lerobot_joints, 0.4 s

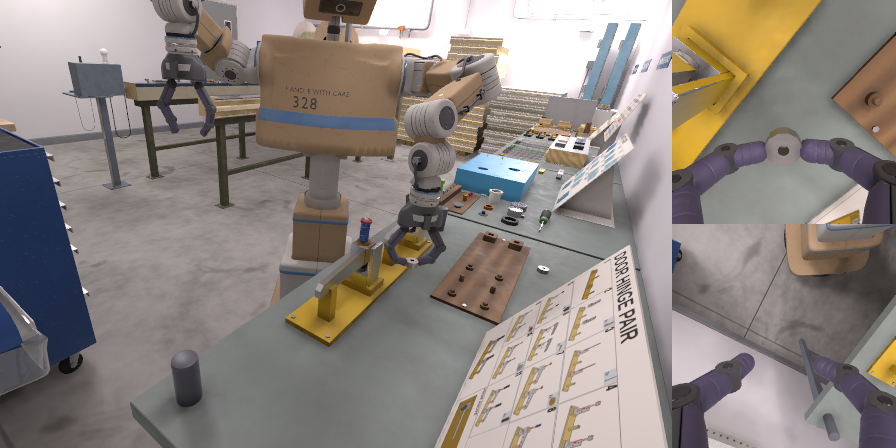R joints 142 36 -124 111 -75 37 74, 357 -292 1147, 0 0 -100, 12 99 0, 50, tips 0 -33 146, 0 33 147. L joints 96 13 -120 65 -66 16 64, 481 217 916, 1 0 -100, -17 99 0, 23, tips 0 20 129, 0 -20 130. Torso joints 563. Base. Camera 1149 36 1311, -91 1 -42, -2 100 8
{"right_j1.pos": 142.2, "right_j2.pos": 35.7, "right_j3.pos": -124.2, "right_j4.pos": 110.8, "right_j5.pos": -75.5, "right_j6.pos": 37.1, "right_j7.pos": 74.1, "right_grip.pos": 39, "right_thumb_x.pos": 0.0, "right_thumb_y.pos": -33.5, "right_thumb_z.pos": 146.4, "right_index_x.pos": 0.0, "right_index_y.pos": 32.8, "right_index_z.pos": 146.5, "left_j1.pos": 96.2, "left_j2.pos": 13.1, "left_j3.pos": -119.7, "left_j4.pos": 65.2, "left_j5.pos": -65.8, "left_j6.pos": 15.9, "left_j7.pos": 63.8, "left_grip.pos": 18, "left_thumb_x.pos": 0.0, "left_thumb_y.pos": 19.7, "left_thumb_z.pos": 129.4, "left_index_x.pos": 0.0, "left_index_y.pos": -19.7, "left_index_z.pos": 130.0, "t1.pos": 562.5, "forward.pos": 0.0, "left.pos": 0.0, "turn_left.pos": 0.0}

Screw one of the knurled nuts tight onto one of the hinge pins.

{"right_j1.pos": 142.0, "right_j2.pos": 35.8, "right_j3.pos": -124.2, "right_j4.pos": 111.0, "right_j5.pos": -75.3, "right_j6.pos": 36.8, "right_j7.pos": 74.2, "right_grip.pos": 39, "right_thumb_x.pos": 0.0, "right_thumb_y.pos": -34.1, "right_thumb_z.pos": 145.6, "right_index_x.pos": 0.0, "right_index_y.pos": 32.6, "right_index_z.pos": 146.7, "left_j1.pos": 103.0, "left_j2.pos": 13.1, "left_j3.pos": -115.0, "left_j4.pos": 70.9, "left_j5.pos": -72.9, "left_j6.pos": 18.1, "left_j7.pos": 95.7, "left_grip.pos": 6, "left_thumb_x.pos": 0.0, "left_thumb_y.pos": 15.3, "left_thumb_z.pos": 127.4, "left_index_x.pos": 0.0, "left_index_y.pos": -13.1, "left_index_z.pos": 126.8, "t1.pos": 564.1, "forward.pos": 0.1, "left.pos": -0.1, "turn_left.pos": 0.0}
